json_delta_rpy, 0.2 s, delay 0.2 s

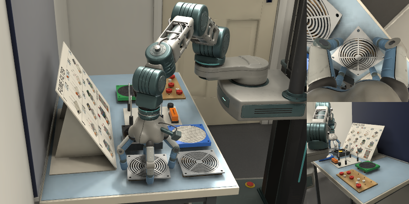R 485 449 24, 0 0 -100, 100 -1 0, 114, tips 0 -65 157, 67 0 158, 0 68 157, -66 0 157. Base. Camera 564 1417 696, -8 -90 -44, -100 9 1

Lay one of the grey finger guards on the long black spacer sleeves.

{"arm": {"position": {"x": -1.1, "y": -19.3, "z": 43.6}, "grip": 0.62}}
